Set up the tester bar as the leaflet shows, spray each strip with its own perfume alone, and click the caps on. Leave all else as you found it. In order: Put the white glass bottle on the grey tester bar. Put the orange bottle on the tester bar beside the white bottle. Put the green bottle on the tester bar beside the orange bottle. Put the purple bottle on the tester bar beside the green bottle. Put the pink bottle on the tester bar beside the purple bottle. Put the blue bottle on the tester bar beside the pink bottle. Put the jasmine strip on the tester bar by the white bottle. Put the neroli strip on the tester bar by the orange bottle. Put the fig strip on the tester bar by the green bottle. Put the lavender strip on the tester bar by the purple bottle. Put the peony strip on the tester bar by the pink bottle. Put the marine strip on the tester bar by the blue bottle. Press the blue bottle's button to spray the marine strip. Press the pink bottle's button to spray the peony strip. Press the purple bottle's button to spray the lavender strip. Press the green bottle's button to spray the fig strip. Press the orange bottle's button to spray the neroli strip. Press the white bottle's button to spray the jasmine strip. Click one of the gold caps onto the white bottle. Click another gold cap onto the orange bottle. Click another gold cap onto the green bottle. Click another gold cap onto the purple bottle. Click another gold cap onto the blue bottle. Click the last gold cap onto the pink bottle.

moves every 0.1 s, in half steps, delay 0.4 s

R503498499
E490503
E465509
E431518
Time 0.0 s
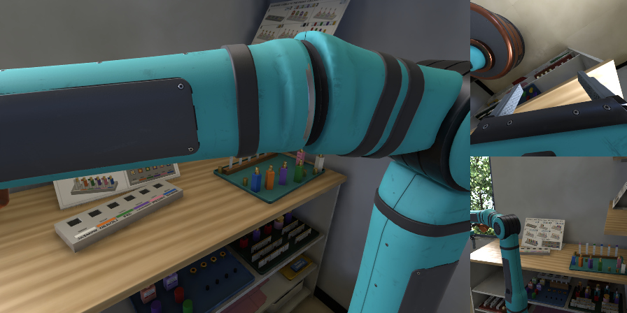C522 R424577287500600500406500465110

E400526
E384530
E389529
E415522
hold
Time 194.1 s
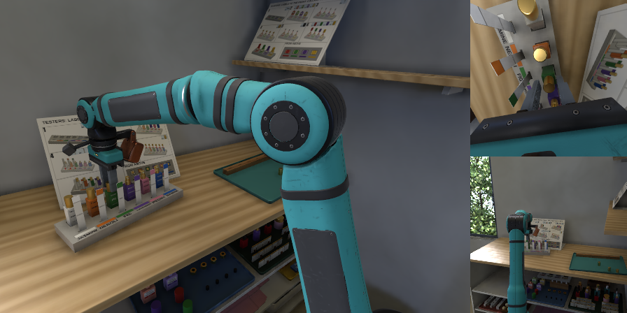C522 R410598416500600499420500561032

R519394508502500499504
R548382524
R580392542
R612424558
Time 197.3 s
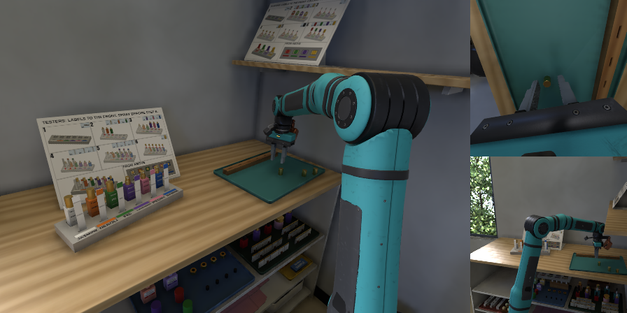C522 R553603493500600499420500561036

hold
hold
hold
hold
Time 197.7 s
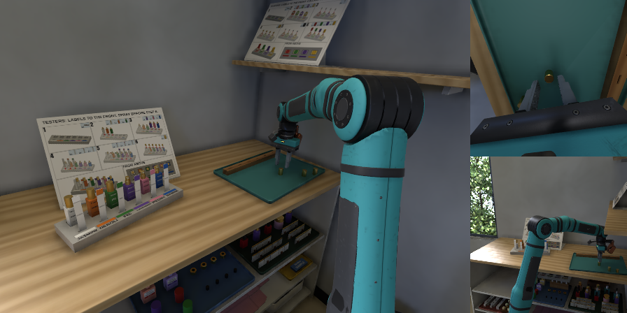C522 R557609495500600500420500561036

R498496497
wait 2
R495512496
R495526496501500502500
R495540496
R498540497501500502491
R499528498
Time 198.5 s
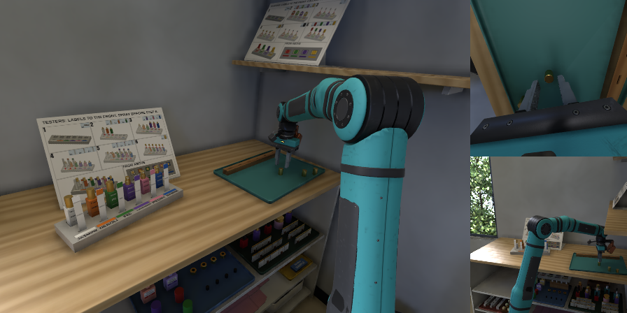C522 R557608495500600500420500561036

R499514498
hold
R499498498500500500473
hold
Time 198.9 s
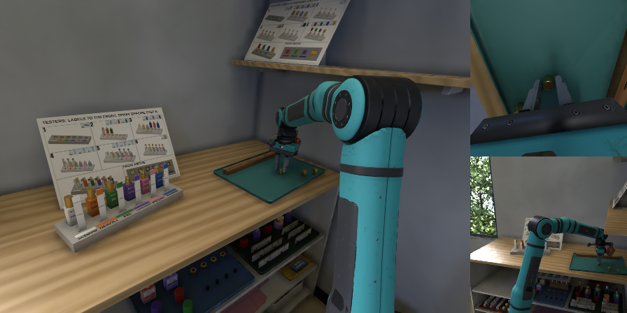C522 R557615495499600500420499561027

hold
hold
R500496497
R500482497
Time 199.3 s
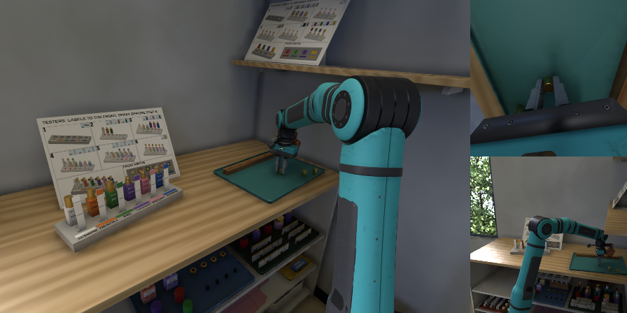C522 R557616495499600500420499561019

R498460497
R494424495
R482394489
R447392473
R409408453
R377438438
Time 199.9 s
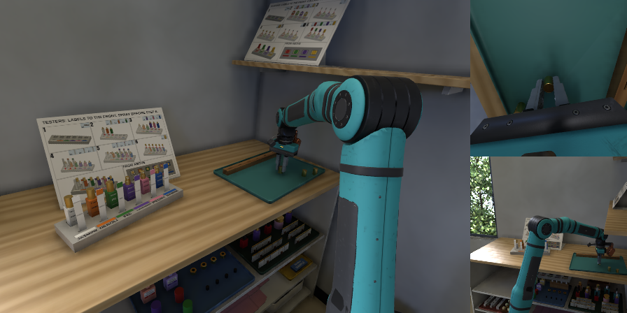C522 R556611495499600500420499561019

R364456430
R358468429
R357472428
R357472428
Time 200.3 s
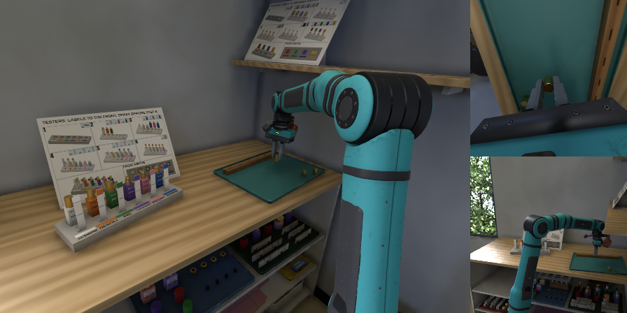C522 R545596489500600501420500561019

R356472426
R357472428
R357474428
R357474428
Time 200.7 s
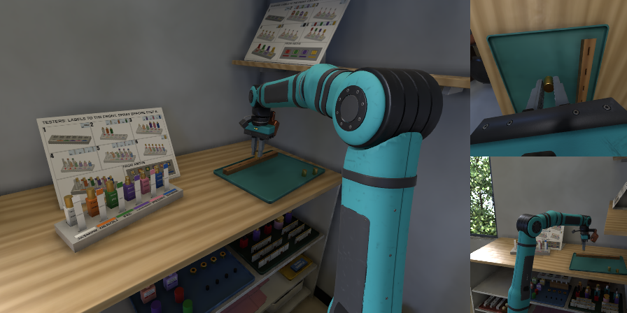C522 R524591479500600501420500561019

R357474428
R357472428
R357472428
R357472428
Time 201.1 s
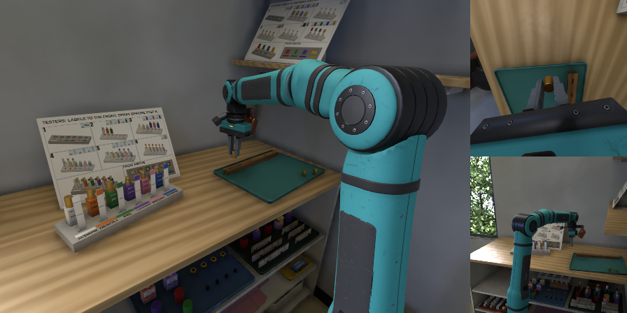C522 R501587468500600501420500561019

R357472428
R360474428
R358474429
R359474427
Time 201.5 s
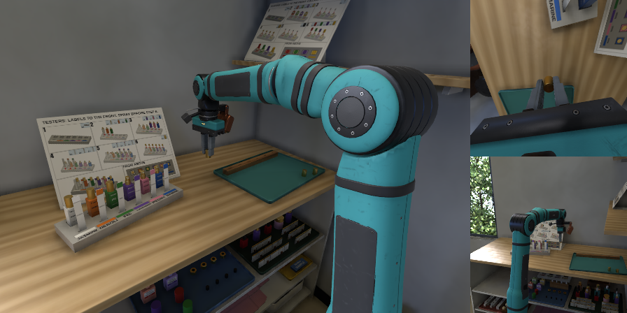C522 R477583456500600501420500561019

R357474428
R357478428
R361486430
R373512436
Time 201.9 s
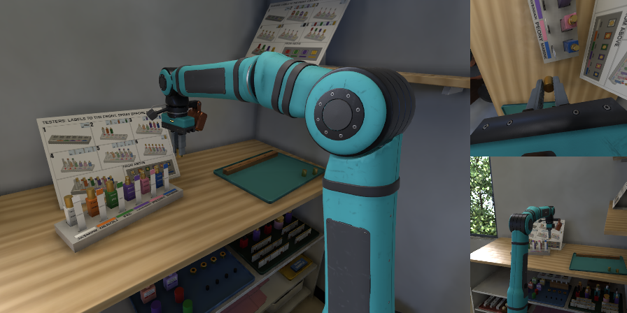C522 R454578444500600501420500561019

R390540445
R427556463
R460554480
R488534491
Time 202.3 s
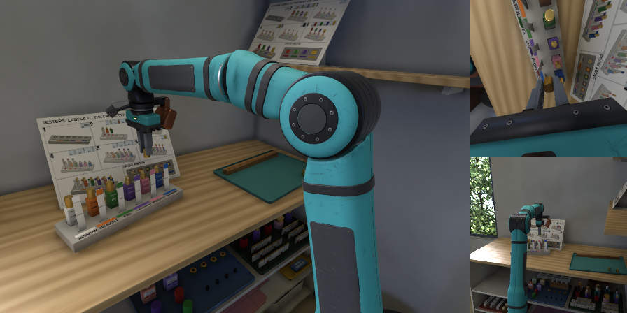C522 R430575433500600501420500561019

hold
R502504499
hold
hold
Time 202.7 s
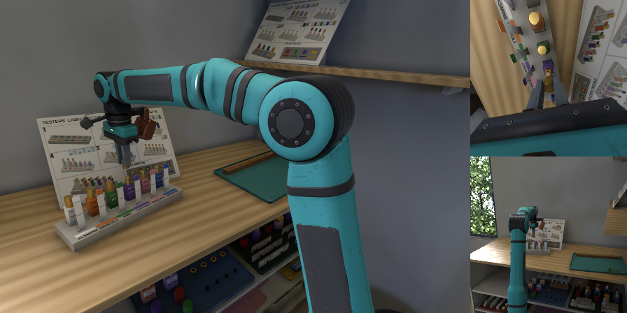C522 R418584427500600500420500561019

hold
hold
R506496501
hold
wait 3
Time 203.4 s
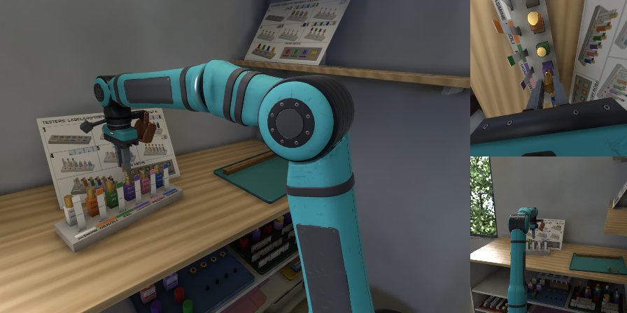C522 R418585427500600500420499561019

R503508498495500504500
R503518498491500504500
R503530498491500504500
R503534498
R503534498
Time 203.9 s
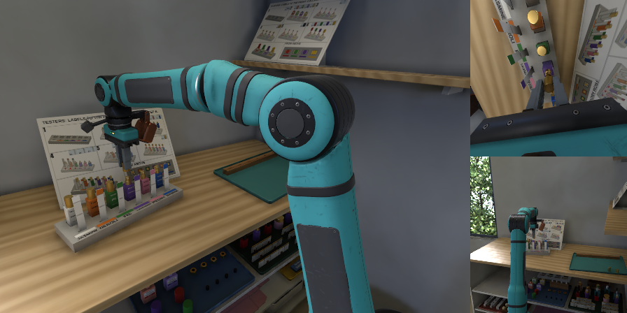C522 R418585427499600500420499561019

R503530498
R503528500
R502530499
R502532499
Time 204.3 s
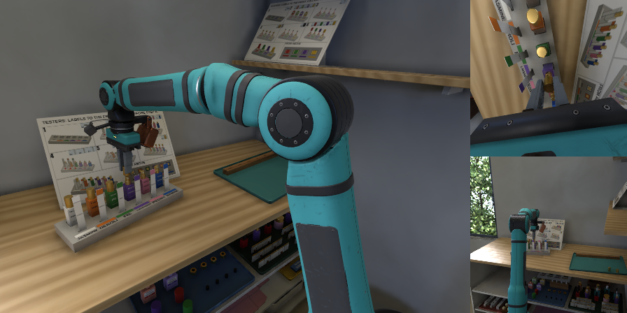C522 R418590427497600496420500561019

R502532499
R502522499
R502520499
hold
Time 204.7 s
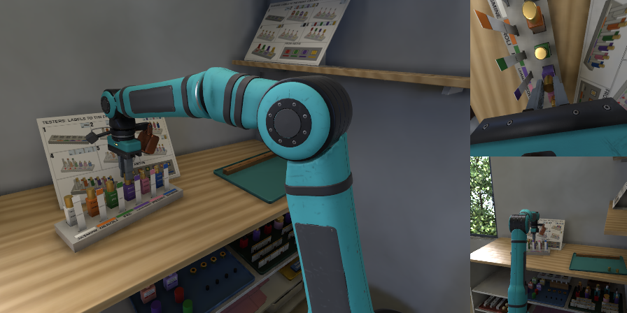C522 R418596427497600496420501561019

hold
hold
R503502500
R503490500
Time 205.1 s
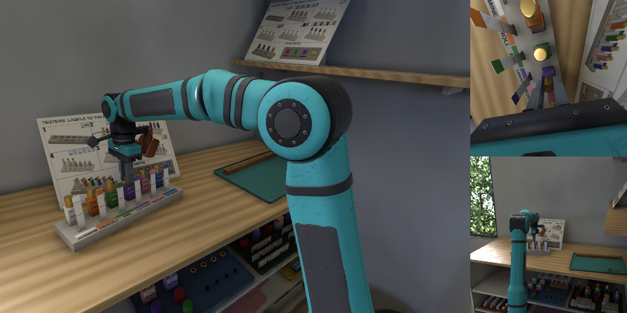C522 R418597427497600496420500560019

R503488500
R503488498
hold
hold
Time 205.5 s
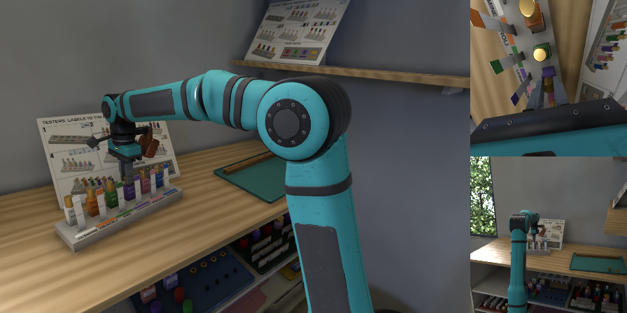C522 R418598427497600496420501561019

hold
hold
R503500500
R503504500
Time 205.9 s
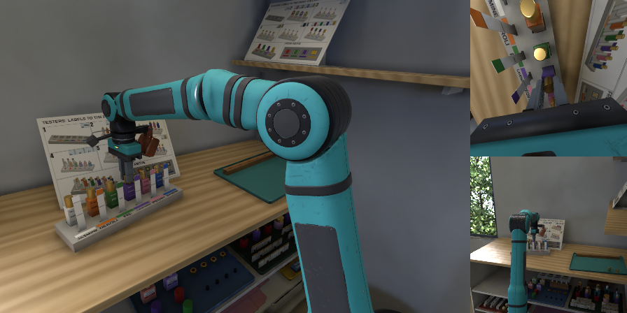C522 R418597427497600496420500561019

R503506500
R502504499500500500513
hold
hold
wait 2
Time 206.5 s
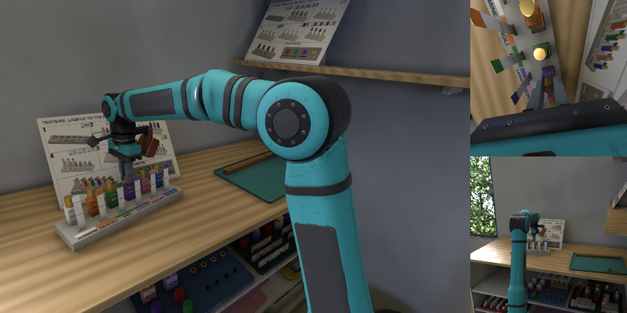C522 R418598427497600496420500561019

hold
R503492498
R504478499505500496500
R506456501509500496500
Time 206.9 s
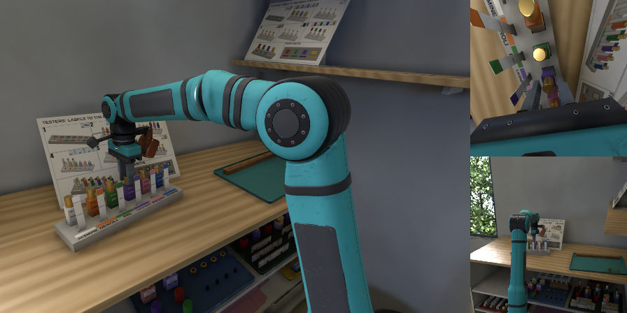C522 R418598427497600496420501561032

R511418504
R523392507506500498504
R564406524
R604444541
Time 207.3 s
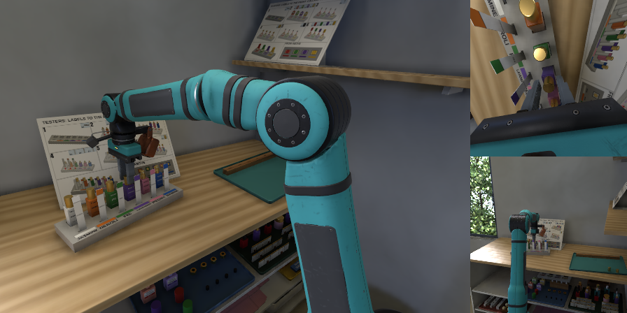C522 R419597427498600497420501561032

R640484555
R654504561
R657512561
R657516561
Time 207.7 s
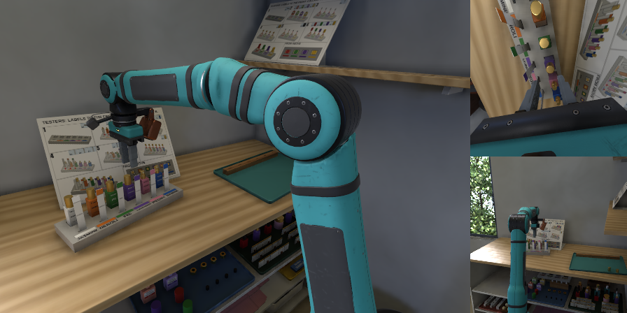C522 R424582429500600500420500561036

R656516563
R656518563
R657516561
R657516561
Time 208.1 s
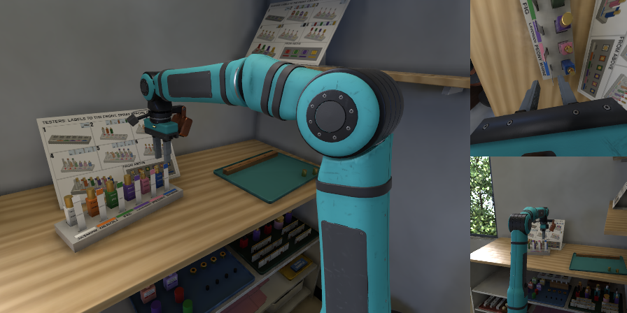C522 R451583440499600500420500561036

R657516561
R657518561
R657518564
R657516561
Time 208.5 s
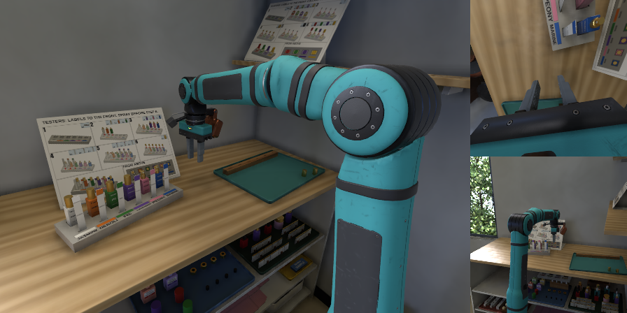C522 R477586451499600500420500561036

R657516561
R657516561
R656516563
R656518563
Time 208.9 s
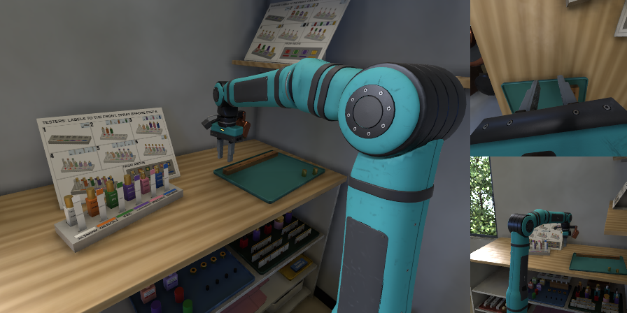C522 R499589460499600500420499561036

R656518563
R656518563
R657518564
R656516563
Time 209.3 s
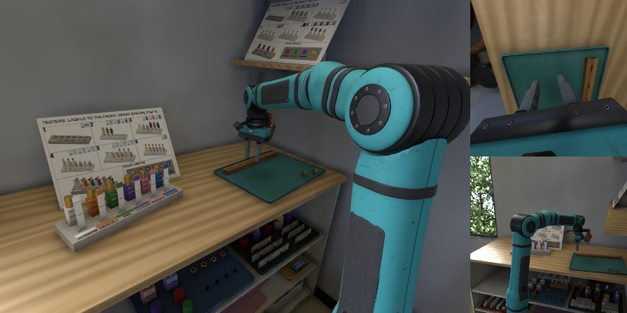C522 R525592470499600500420499561036

R656518563
R653520562
R644536557
R626554550
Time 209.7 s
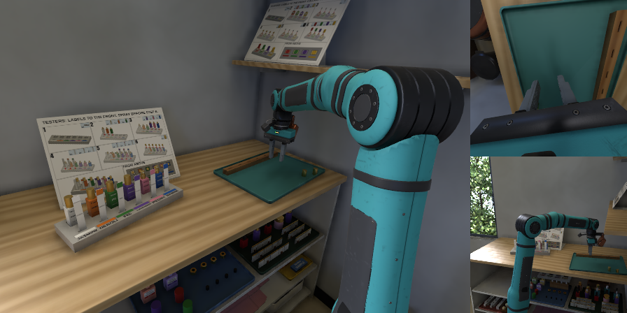C522 R553595482499600500420499561036

R585562533
R547558519
R516538505
hold
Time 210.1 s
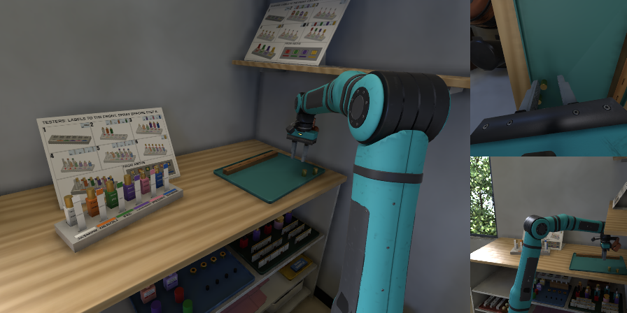C522 R575599491499600500420499561036

hold
R499498498
hold
hold
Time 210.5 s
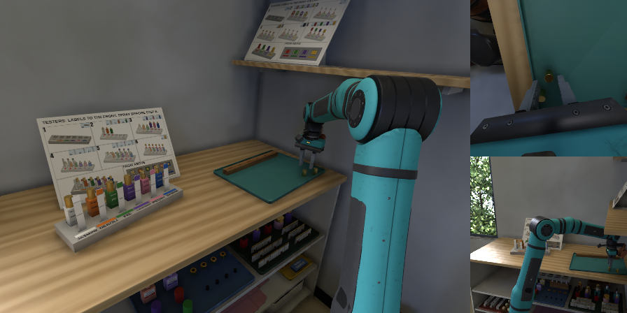C522 R583608494499600500420500561036

hold
hold
R496498498
R495498496
hold
R498496497
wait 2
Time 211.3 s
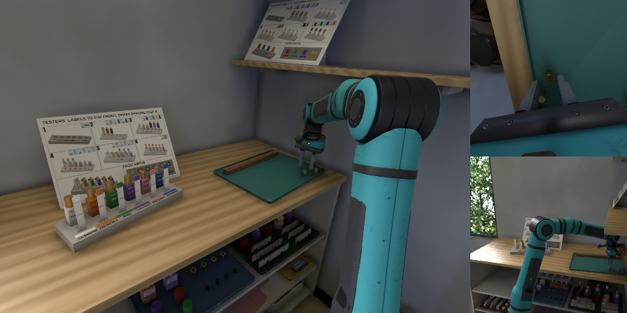C522 R583609494500600500420500561036

R512492503
R530484510499502498500
R561478521
R580476529
R572496525500500500500
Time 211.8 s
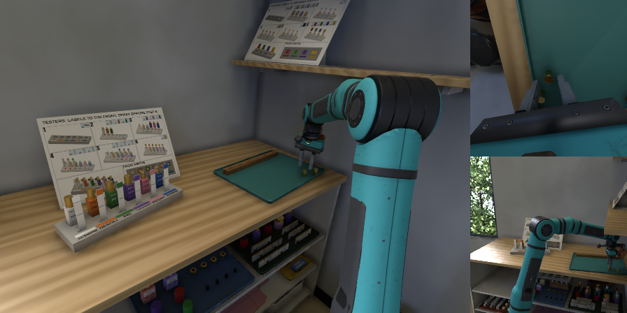C522 R583608494500600500420500561036

R546514517
R518520507
hold
R500502497
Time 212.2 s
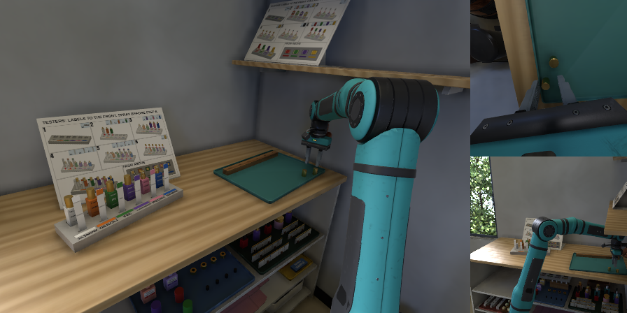C522 R593606498500600500421500561036

hold
hold
hold
R499512498
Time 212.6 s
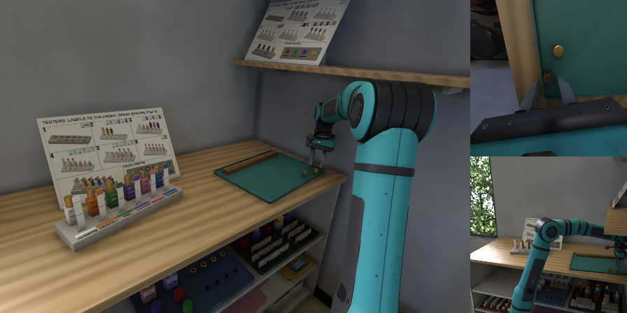C522 R596608499500600500421500561036

R499526498
R499540498
R499540498501500502491
R500528497
hold
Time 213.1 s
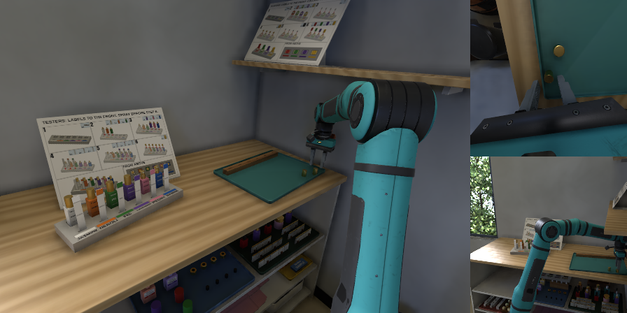C522 R597609499500600500421500561036

hold
R499498498502498499473
R499496498
hold
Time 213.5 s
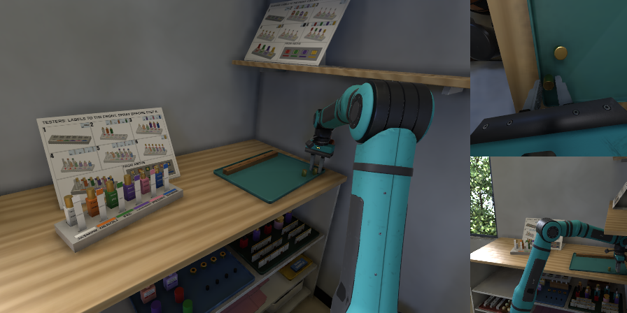C522 R597616499500600500421500561027

hold
R499494498
R499480498
R498458497
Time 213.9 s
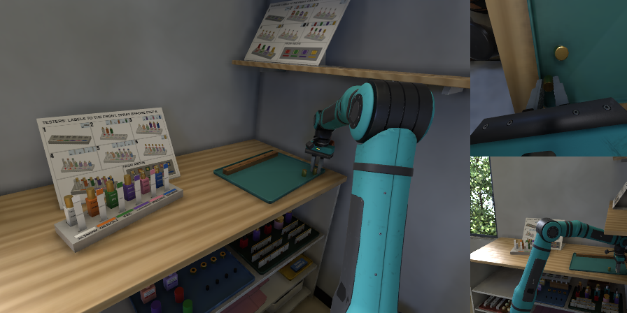C522 R597616500500600500420500560019

R491418494
R478388491
R443382481
R403400468
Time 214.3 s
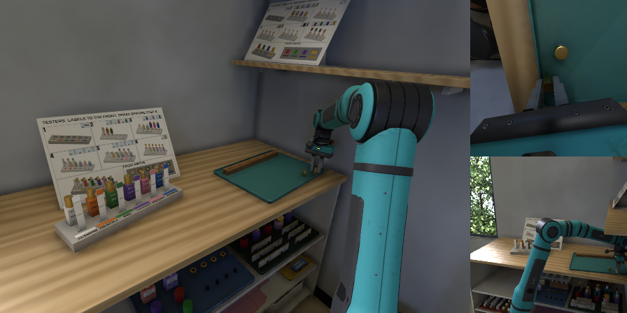C522 R597615500500600500420500560019

R366434456
R350460451
R343480448
R340488448
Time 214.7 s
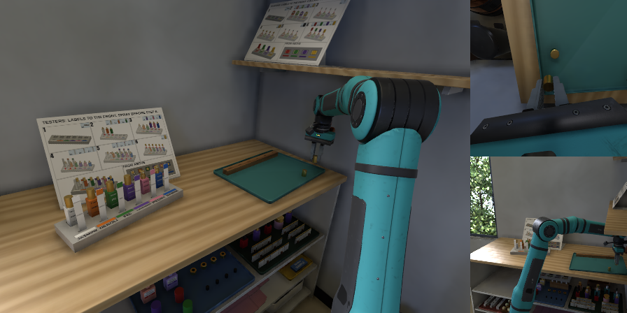C522 R592598498500600501420500560019

R340490448
R339490446
R339488446
R337490448
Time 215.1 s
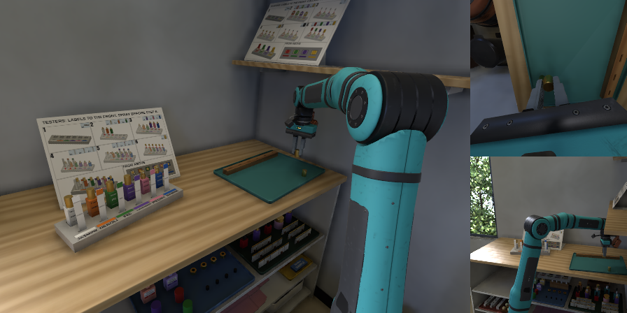C522 R564592489501600501420500560019

R339490449
R339490449
R340490448
R339490449
